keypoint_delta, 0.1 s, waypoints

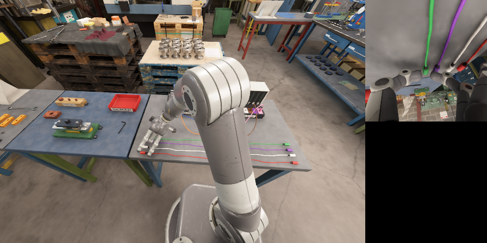R -204 657 419, -61 79 -10, -7 -17 -98, 16, tips 0 -21 158, 30 125 157, 0 19 160, -30 125 157. Base. Camera 677, 0 77 63, 100 0 0

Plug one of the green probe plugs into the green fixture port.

R501510508500501502499499494t500499500i500500500m500500500r500500500 B500500500
